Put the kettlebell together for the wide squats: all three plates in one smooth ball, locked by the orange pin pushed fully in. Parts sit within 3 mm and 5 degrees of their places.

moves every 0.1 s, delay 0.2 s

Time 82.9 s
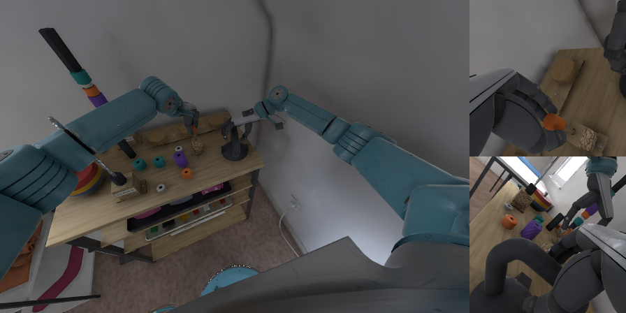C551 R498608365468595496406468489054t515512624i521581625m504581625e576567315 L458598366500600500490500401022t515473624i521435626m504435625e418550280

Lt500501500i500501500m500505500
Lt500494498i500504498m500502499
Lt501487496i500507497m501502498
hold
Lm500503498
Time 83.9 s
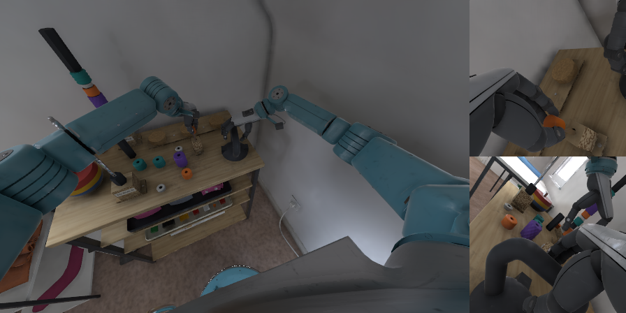C551 R498609365468595496406468489054t515512624i521581625m504581625e576567315 L458598366500600500490500401014t515469624i521440625m504439625e418550280

Rt500505500i500495500m500495500 Li499508497
Rt500504500i500495500m500495500 Lt501488496i499509497
Rt500504500i500495500m500495500 Lt501487496m500505498
Rt499504500i500495500m500495500
Rt499504500i500495500m500495500 Lt501486496
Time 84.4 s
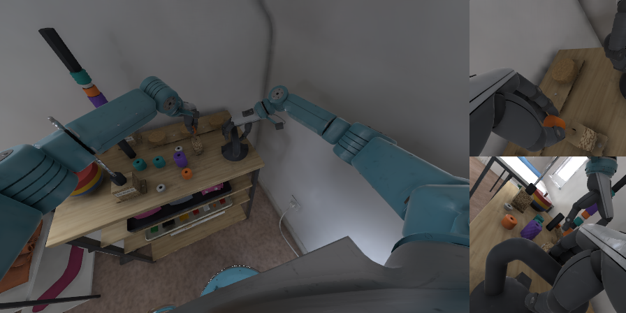C551 R498609365468595496406468489041t516518625i521574625m504574625e576567315 L458598366500600500490500401014t515469624i521440625m504439625e418550280

Rt500504500i500495500m500496500
Rt500505500i500495500m500495500 Li500509497
Rt500505500i500495500m500495500 Li500510497
Rt500505500i500495500m500495500 Lt501485496
Rt500505500i500495500m500495500
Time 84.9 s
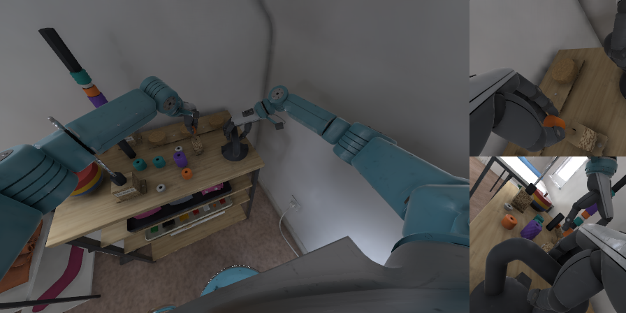C551 R498609365468595496406468489027t515525625i521566626m504567625e576567315 L458598366500600500490500401014t515469624i521440625m504439625e418550280

Rt500505500i500494500m500495500
Rt500505500i500494500m500495500
Rt500505500i500494500m500495500
Rt500505500i500499500m500495500
Rt500506500m500495500
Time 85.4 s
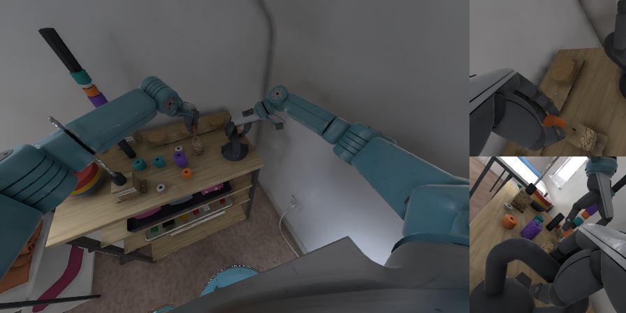C551 R498609365468595496406468489013t515531625i521559626m504560625e576567315 L458598366500600500490500401014t515468624i522440626m504439625e418550280

Rt500506500i500500499m500495500
Rt500502499i500497499m500500499
Rt501510496i500490497m500498498
Rt502519492i499483494m500496497
Rt503525489i498481492m500493497
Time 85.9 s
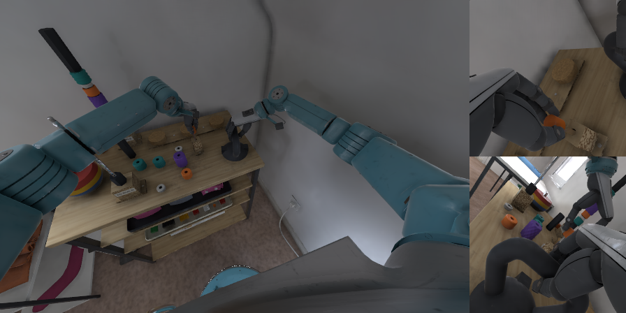C551 R498609365468595496406468489004t515537625i521559626m504553625e576567315 L458598366500600500490500401014t515468624i522440626m504439625e418550280

R500497500 L500497500
R500491500i500482492 L500493500
R500485501t504521491m501498499 L500488500
R499478500 L501484499
R500472500 L500479498
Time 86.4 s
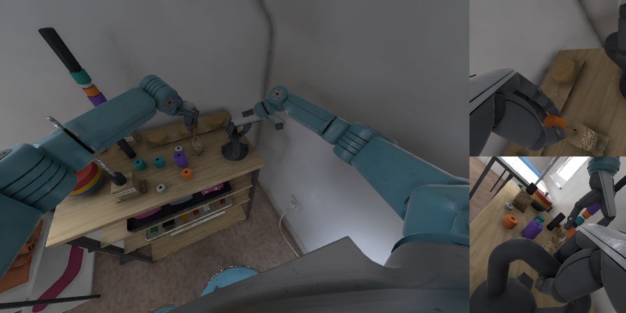C551 R498608364468595496406468489000t515541623i519555624m504549622e576566314 L458596366500600500490500401014t515468624i522440626m504439625e417549280

R501465500i499484494m500497498e507485504 L500474499
R501462500e507483505 L500471500
R501464499e505485504 L501470499
R500474499e503489503 L500477499
R500485500e501494502
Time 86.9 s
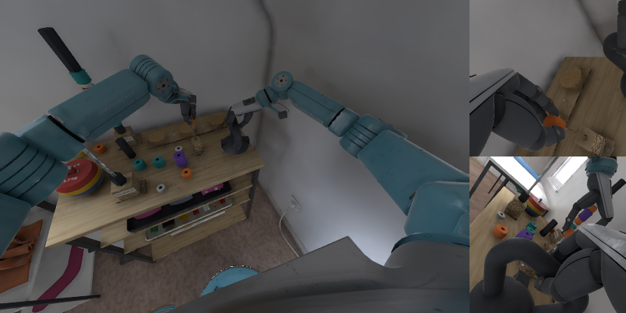C551 R498596365468595496406468489000t515541623i521555625m505549623e578561316 L458585366500600500490500401014t515468624i522440626m504439625e417544281

Re500498501 L500498499
hold
hold
hold
Lt502485495i498510496
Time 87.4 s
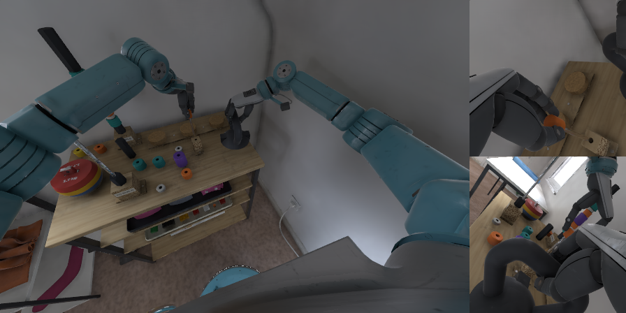C551 R498590365468595496406468489000t515541623i521555625m505549622e579559317 L458579366500600500490500401014t515468624i522440626m504439625e417541281

hold
hold
R496487500500504500500 L496491497500504502500
R492479502500509500500 L491483494501508504500
R487476503501514500500t503521491m500496498 L485480492502511507500e485487494
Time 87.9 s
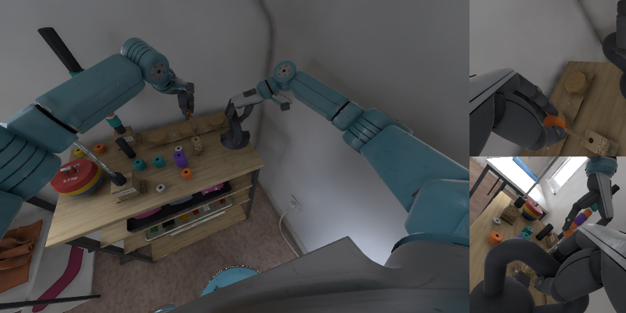C551 R498590365468595496406468490000t515541623i521555625m505549623e579559317 L458579366499600500489500401014t516468624i520440625m504439625e417541281

R483480503501516499500 L482483490502514508500
R482482504501517500500 L481484490503515509500
R482482504501518500500e502489503 L481486490503515508500
R483482504500518500500e500487504 L481486490504515508500
R484482503500518500500e498487504 L482485490504516508500
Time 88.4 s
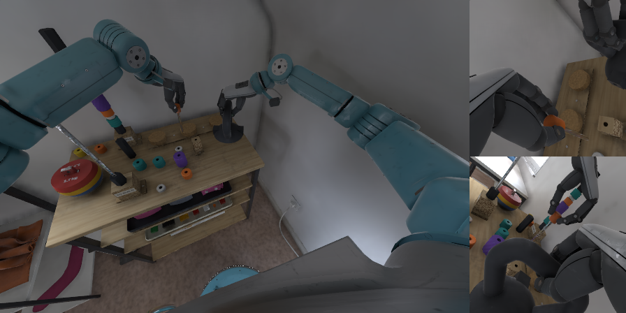C551 R491582367468595504406468512000t515541623i521555625m504549622e580556317 L450571363488599505469501405014t516468624i520440625m504439625e409537278

R484483503501517500500e495488505 L482486490504516508500
R483482503501517501500e492489505 L483487490505515508500
R483482504500518501500e487490506 L482487490506515507500
R483482503500518500500e484492506 L482486490506515506500
R483483503500517500500e481493506 L481487489506515506500
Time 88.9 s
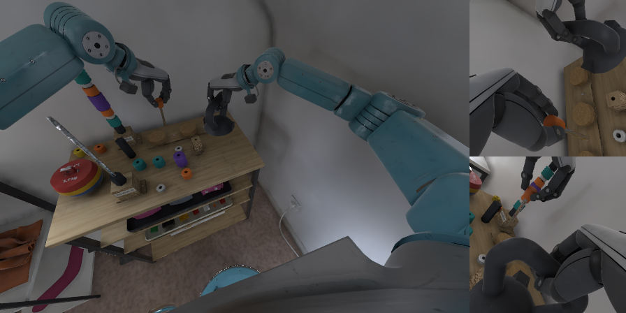C551 R482575370472595515415468541000t515541623i521555625m504549622e578550319 L440564358476595518443501418014t516468624i520440625m504439625e399534272

R483482504501517500500e478493506 L481487490507515506500
R483482504501518500500e474491506 L481486489507515506500
R483482503501518500500e472492505 L481486489507515506500
R482481503500518500500e469491504 L480486489508515505500
R481481504500518500500e466489503 L479487489508515504500t500486495m501506497
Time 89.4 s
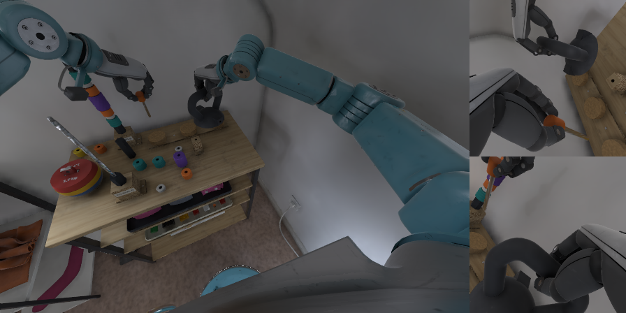C551 R471567373478595524434468568000t515541623i521555625m504549622e564546323 L429555353473588539420502439014t516468624i520440625m504439625e388534262

R479480505501517499500e463486501 L477486488508515504500
R479480505501517499500t503521491i499483492m500496497e460484499 L475484487508515504500
R479479504501516500500e460483497 L476483487508515503500
R481481504500514500500e463485494 L478485489507513503500
R489486502500509500500e477489495 L487491493504508502500
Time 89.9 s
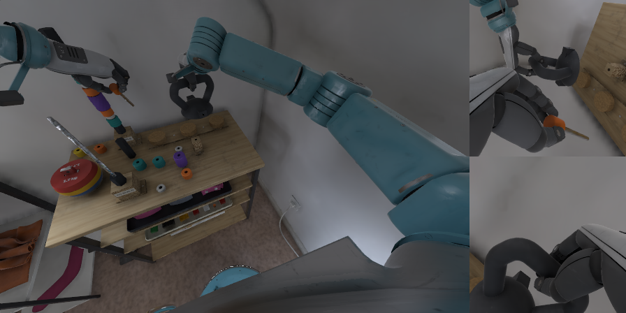C551 R462560376487595530456468584000t515541623i520555625m504549622e548541323 L418548349479580556408503462014t516469624i520440625m504440625e381535253

Re492494498 L496496497
R501496499
R501496499
hold
B500507504
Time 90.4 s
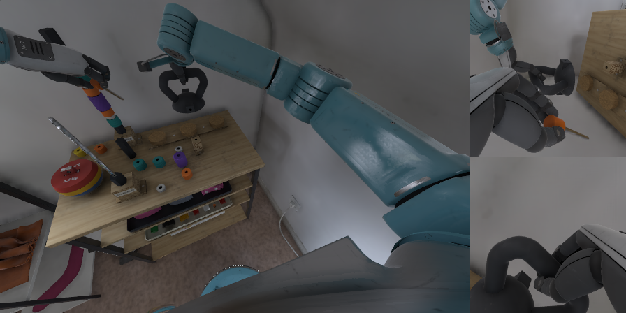C551 R457556377491595531469467589000t516540623i518554624m504548622e538538322 L412544346485576564404503474014t516469624i520440625m504440625e378536250

B498518511
B497531518
B495542525
B494551530
Rt502521491 B493557533
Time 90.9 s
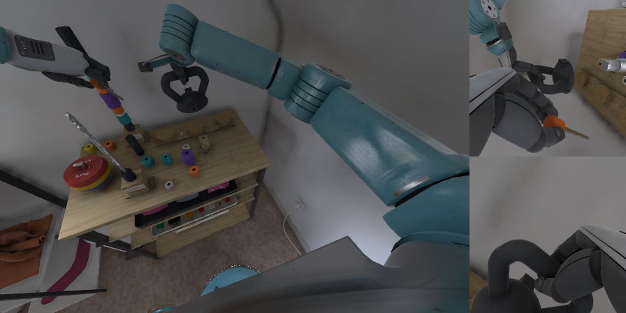C551 R457557378491595531469467589000t515540623i518554624m504548621e538538322 L412544346484576563404502474014t516469624i520440625m504440625e378536250

B493561535
B493561535
B493559534
B493553531
B494546527
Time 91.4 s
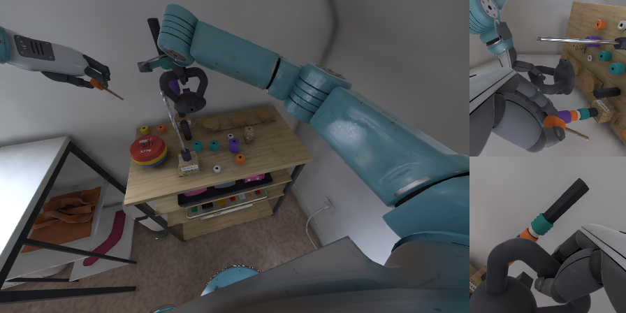C551 R457557377491595531468467589000t515540623i518554624m504548621e534538321 L412545346485576563404503474014t516469624i520440625m504440625e375536247

B496536521
B497525515
B499512508
hold
hold
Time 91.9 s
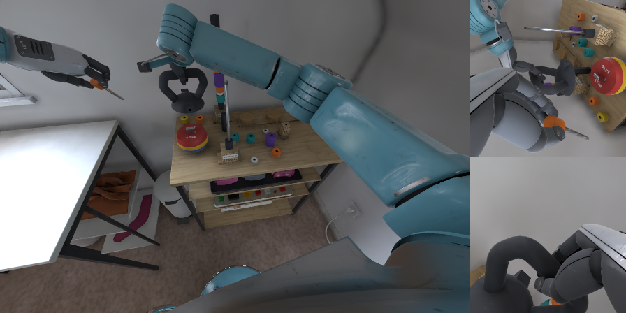C551 R457556377491595531468467589000t515540623i518554624m504548621e539538322 L413545346485576564404503474014t516469624i520440625m504440625e379536250

hold
hold
hold
hold
hold
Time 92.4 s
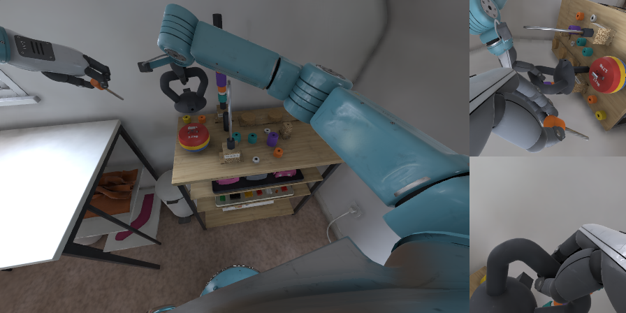C551 R457557377491595531468467589000t515540623i518554624m504548621e538538322 L412545346485576563404503474014t516469624i520440625m504440625e379536250

R500500497 L509510496504502502500
R499504495500499499500 L519522492509504504500
R499506495 L525532488512506506500
R500504497 L528536486514507508500
R500503497500501499500 L529538485515507509500
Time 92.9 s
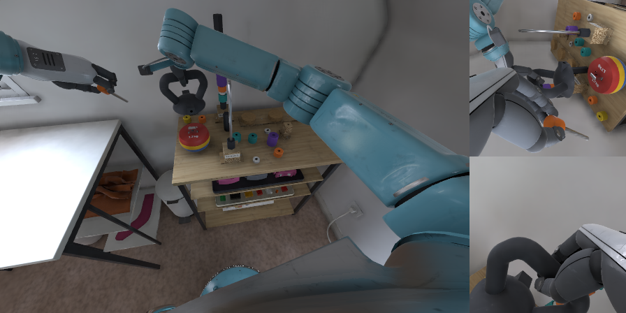C551 R456559377491595531468468589000t515540623i518554624m504548621e538539322 L416549345484571568403501476014t515469624i520440625m504440625e377539247

R500503497500502499500 L528538485515506509500
R499502497t501521491i502484494 L527536486514505510500
R499502498500502499500 L528536486514505511500
R499502498500502499500i500486495 L528535486514505512500
R499504497500502499500i496493497m501494496 L528536485513504512500
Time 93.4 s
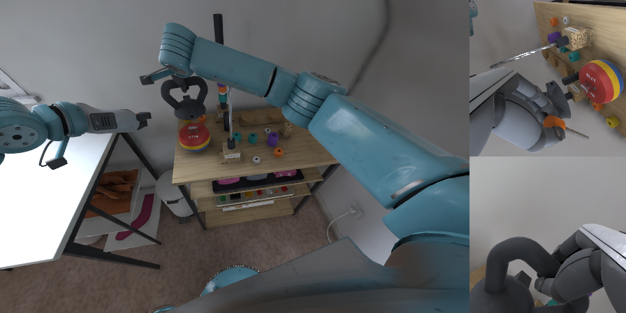C551 R456563376493595532469468589000t514540623i523553624m504549622e537541321 L432570338482546587402488487014t515469624i520440625m504440625e375555238

R499505496501503499500 L528535485513503513500
R499506497501504499500t504521492i497490496 L529534485513502513500
R499507497500504499500i498487495 L530535485512502514500
R498508496500505499500 L531535485512502514500
R498509496500505499500 L530534485511502514500
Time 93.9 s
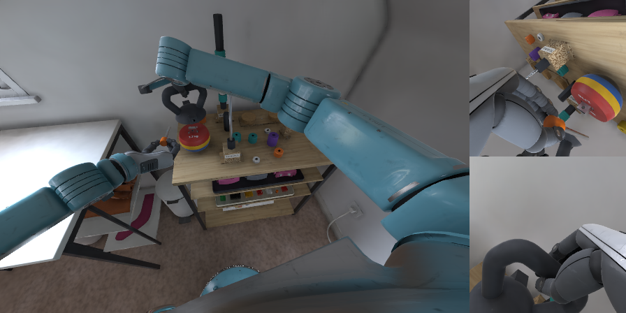C551 R455568375496594532473468591000t514541623i522555625m505550622e534544320 L448588331481520596406469488014t515469624i520440625m504440625e384575234

R498509496500505499500 L528531486509501512500
R498509497500506498500 L524525488507501510500i500509497m500505498
R499508497500506498500 L519520490505501508500
R499503497 L510511494503501505500
R500498498
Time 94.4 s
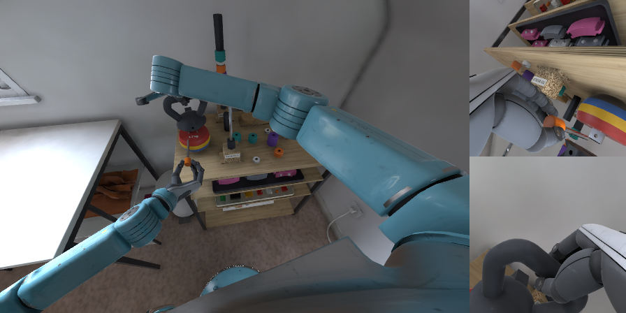C551 R455575374502595532482468593000t514541623i522555625m505550622e529547318 L462604324482500598414451484014t516469624i521440625m504440625e396591229

L501500500
hold
hold
hold
L500499499
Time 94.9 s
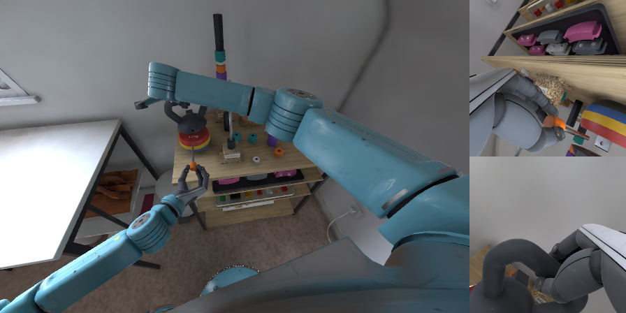C551 R454577374503595532483468593000t515541623i522555625m505550622e529547318 L464606324483498598416449484014t515469624i521440625m504440625e397592229

Rt504520491i498486494m500493496
hold
hold
R501497499500503502500t503520492m500495497
R502500499500506503500
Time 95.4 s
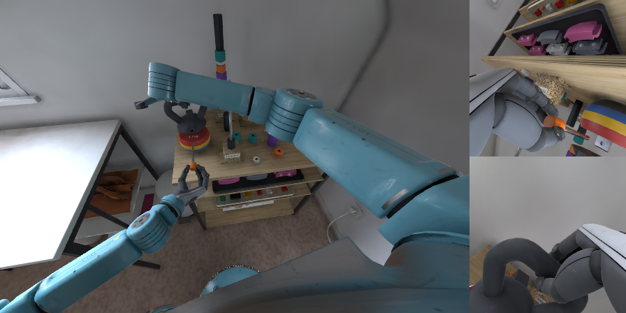C551 R454577374503595532483468593000t516541623i521554624m504549621e529547318 L464606324483498598416449484014t515469624i521440625m504440625e397592229

R502504499500507503500
R501505499500507503500
R500501499
R500497498
hold
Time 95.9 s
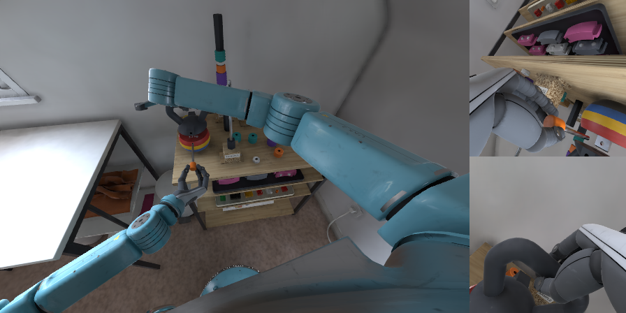C551 R455580374501595532495468595000t516540623i521554624m504548621e527549317 L464606324483498598416449484014t515469624i521440625m504440625e397592229

hold
R500496499500498501500
R500497500499497501500e506499502
R500498500499497501500e505499502
R500498499500497500500e505499502
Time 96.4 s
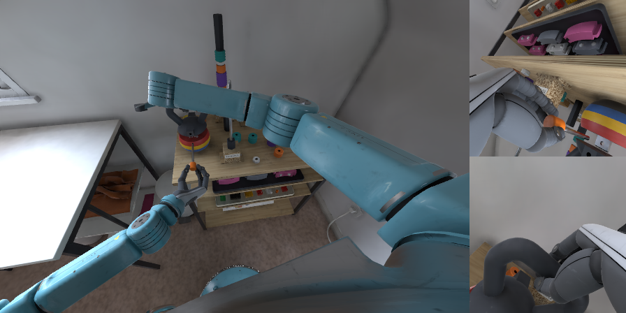C551 R455580374500595532493468594000t516540623i521554624m504548621e528550317 L464606324483498598416449484014t515469624i521440625m504440625e397592229

R500500498500498500500e503500501
R500502498e502501500
R500505499e501503499
R500508499e500504499
R500508499e500504499
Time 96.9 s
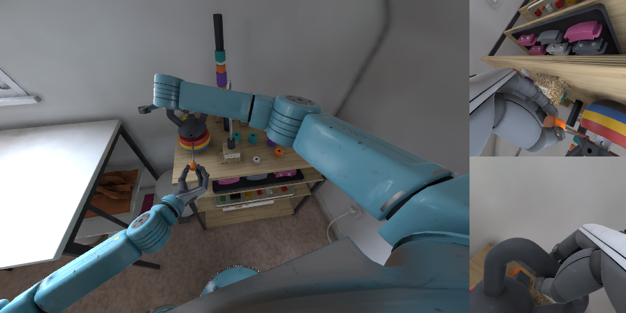C551 R455583374498595532490468594000t516540623i521554624m504548621e530550317 L464606324483498598416449484014t515469624i521440625m504440625e397592229

R500507499e500504499
R500503498e501502499
Re501500500
R500498499
hold
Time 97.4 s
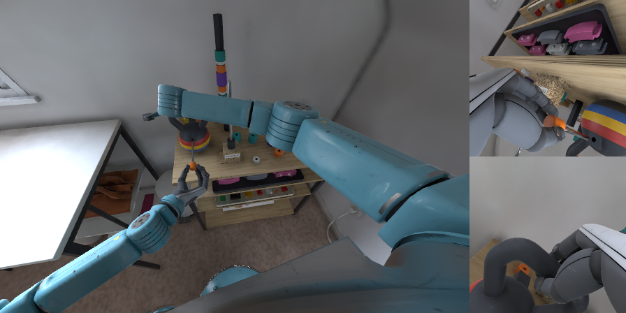C551 R455588374498595532491468594000t516540623i521554624m504548621e529553317 L464606324483498598416449484014t515469624i521440625m504440625e397592229

Rt502518493i499488495m501497498
Rt501516494i499489496m501497499 L497501503501501500500
Rt501514495i499490497m501498499 L495502506501502500500
Rt501513496i499491497 L496502508
Rt501511496 L498500507
L499499506
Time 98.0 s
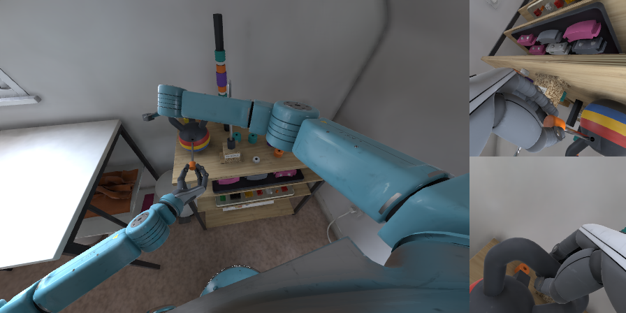C551 R455588374498595532491468594000t515540623i521555625m505549622e529553317 L463606325484497599415449485014t515469624i521440625m504440625e396591229

Rt501511497 L499500505
Ri500491497 L499500504
Rt501510497m500498499 L500499504
Ri499492497 L500499506
L499499506
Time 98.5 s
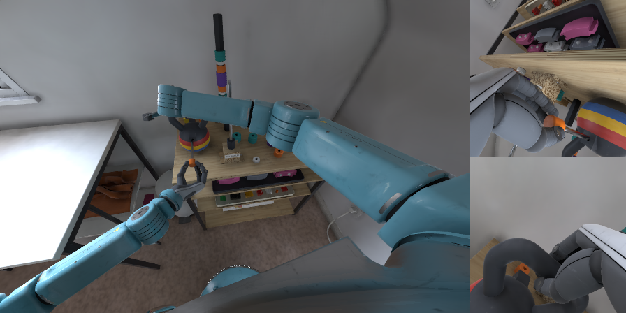C551 R455588374498595532491468594000t515539623i521555625m505549622e529553317 L462607328484497599415449485014t515469624i521440625m504440625e396591231

Rt502511496 L499500503
hold
hold
hold
L501499505500499500500t501480493i500513496m500507497
Rt501509497 L502500510501498500500t501478492i499514495
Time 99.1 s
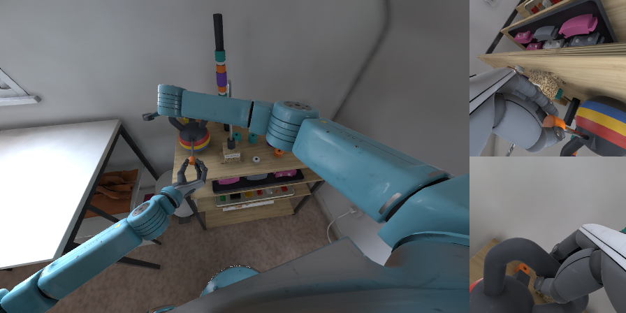C551 R455588374498595532491468594000t515540623i521555625m505549622e529553317 L462607330484497599415449485014t515469624i521440625m504440625e397590233

L500499512m500508497
L498499512t502479493
hold
L499499504
hold
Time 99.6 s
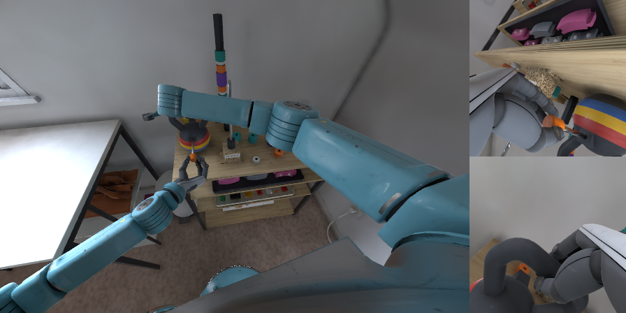C551 R455588375498595532491468594000t515540623i521555625m505549622e529553317 L462607334483496598415449483013t515468624i521441625m503440625e399591235

hold
L500499505500499500500
L500500510
L498499514
L497499516
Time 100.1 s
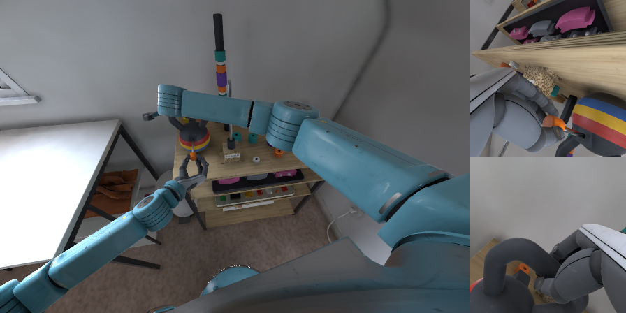C551 R455588375498595532491468594000t515540623i521555625m505549622e529553317 L462607336482497598416449483013t515468624i521441625m503440625e399591236

L497499515
L497499513
L497499514
L498499515
L497499516
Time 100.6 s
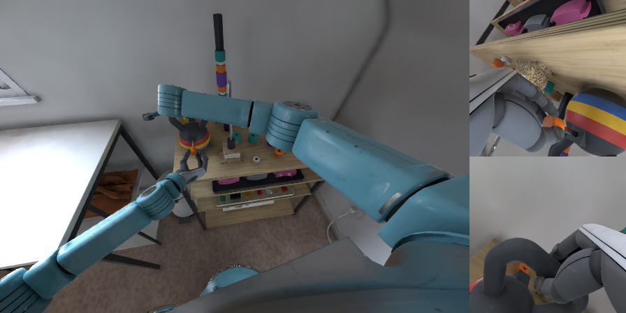C551 R455588375498595531491469594000t515540623i521555625m505549622e529553317 L461607342482497598416449483013t515468624i521441625m503440625e400589241

L496498517
L497499516
L498499514
L498499511
L498499509
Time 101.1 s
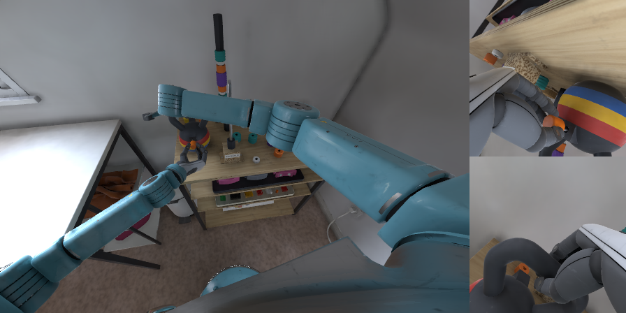C551 R455588375498595531491469594000t515540623i521555625m505549622e529553317 L459607351482497598416449483013t515468624i521441625m503440625e402587247

L499499507
L499499506
Rt502509498i499491497 L499499505
Lt503479493
L499499504
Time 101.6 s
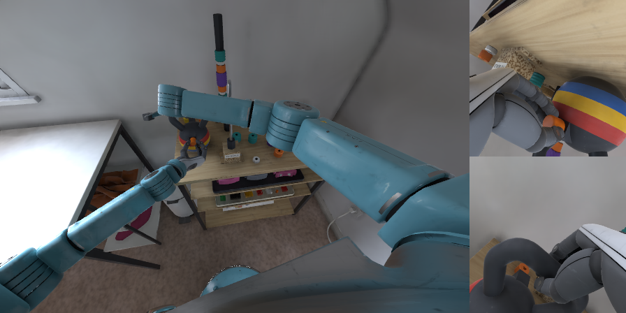C551 R455588375498595531491469594000t515540623i521555625m505549622e529553317 L459607354482497598416449483013t515468624i521441625m503440625e403586249

hold
hold
L499498501t502484495i500510496m501505497
L499498499t502488497i500507498m501504498
L500499499t501491498i500505499m501503499
